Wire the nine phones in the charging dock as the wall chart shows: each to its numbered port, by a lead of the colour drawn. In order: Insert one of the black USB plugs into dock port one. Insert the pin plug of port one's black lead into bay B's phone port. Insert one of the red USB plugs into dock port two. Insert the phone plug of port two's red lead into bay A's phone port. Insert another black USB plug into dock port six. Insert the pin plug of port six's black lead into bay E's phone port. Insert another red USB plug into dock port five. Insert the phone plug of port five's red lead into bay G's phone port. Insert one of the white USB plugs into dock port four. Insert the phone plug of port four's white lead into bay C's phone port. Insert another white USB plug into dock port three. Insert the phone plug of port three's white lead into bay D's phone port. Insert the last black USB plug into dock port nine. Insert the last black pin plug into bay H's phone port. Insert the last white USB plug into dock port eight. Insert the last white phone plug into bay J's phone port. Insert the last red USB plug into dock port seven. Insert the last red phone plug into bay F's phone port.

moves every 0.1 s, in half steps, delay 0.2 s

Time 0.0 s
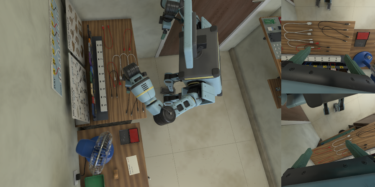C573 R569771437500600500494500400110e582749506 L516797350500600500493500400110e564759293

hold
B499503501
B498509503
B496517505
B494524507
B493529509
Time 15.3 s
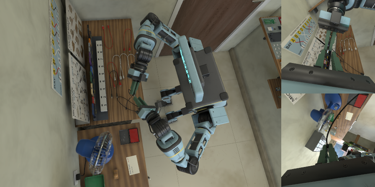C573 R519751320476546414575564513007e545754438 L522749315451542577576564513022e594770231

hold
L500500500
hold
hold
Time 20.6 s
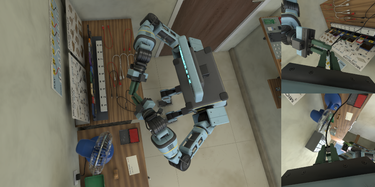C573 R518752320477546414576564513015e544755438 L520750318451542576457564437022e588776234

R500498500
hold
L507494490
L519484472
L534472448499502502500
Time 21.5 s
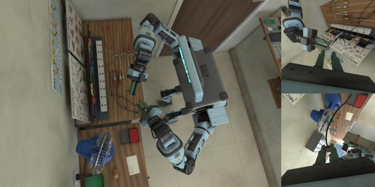C573 R518751321476547415576564514015e545754438 L529743303451542576452560436022e596775227

R493462571538522501500e512474486 L534502448463526550500
R492460577540526501500e510472476 L523512460462528552500
R490458580542528502500e515468472 L522514462459528553500
R494460573539524502500e514470469 L524512463460528551500
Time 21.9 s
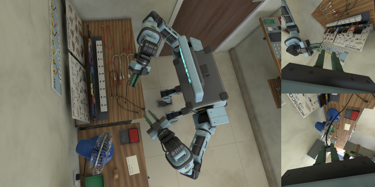C573 R517744335464566434578560517015e548748436 L537742290450544575425521437022e604779222

R497466562531520500500e512476472 L525512461460530551500
R498478539520514501500e508484480 L524514463458530550500
R495492518511506501500 L522514462458530550500
L523512465458530550500
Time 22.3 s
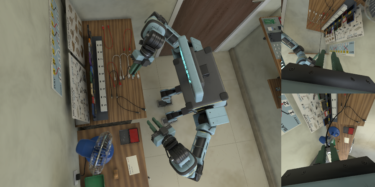C573 R516737348455578456580556519015e550743431 L543745282448546573414473456022e608783219

R500500500 L524512463458530550500
L524514463457532548500
L524514463457532548500
L524514463457532548500e525510491
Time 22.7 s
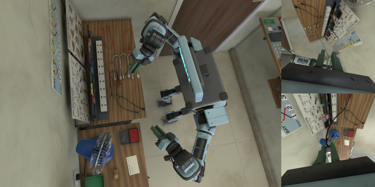C573 R516737348455579458580556519015e550743430 L547748274447548570426434490022e612787217

L524514463457532548500
L524512463458532546500
L522514462458532546500
L522512462458534546500
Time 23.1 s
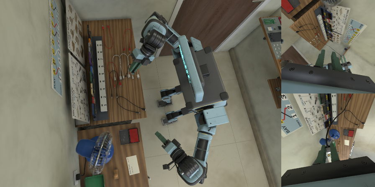C573 R516737348455579458580556519015e550742431 L553750266446550568456415528022e617790215

L524512463456534545500
L523512465457532543500e523508494
L520512470463528537500
L517510475471524530500
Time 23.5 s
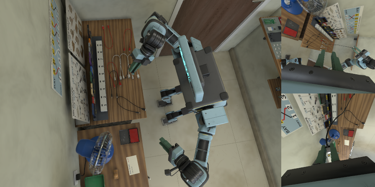C573 R516737348455579458580556519015e550742431 L557753257445553565496420561022e621793213

L512508481477518522500
L506504489486512513500
hold
L500500500499500502500
